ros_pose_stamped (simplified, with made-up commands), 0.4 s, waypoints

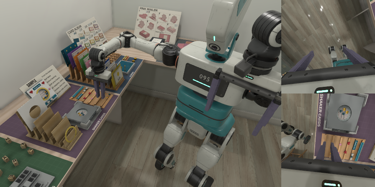R 365 -475 907, 1 -1 -100, 39 -92 1, 20. L 399 187 1218, 0 0 -100, 0 -100 0, 128. Base. Camera 874 231 1603, -61 -49 -62, -65 75 4
right_pose: {position: {x: 0.3646, y: -0.4751, z: 0.9066}, orientation: {x: 0.980, y: 0.197, z: 0.003, w: 0.004}}
right_gripper: {position: 0.0204}
left_pose: {position: {x: 0.3992, y: 0.1866, z: 1.2184}, orientation: {x: 1.000, y: 0.001, z: -0.001, w: 0.001}}
left_gripper: {position: 0.1280}
base: {forward: 0.0000, left: 0.0000, turn_left: 0.000}

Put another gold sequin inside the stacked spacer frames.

right_pose: {position: {x: 0.3191, y: -0.4781, z: 0.8890}, orientation: {x: 0.980, y: 0.197, z: 0.000, w: 0.001}}
right_gripper: {position: 0.0209}
left_pose: {position: {x: 0.3993, y: 0.1866, z: 1.2184}, orientation: {x: 1.000, y: 0.000, z: 0.000, w: 0.000}}
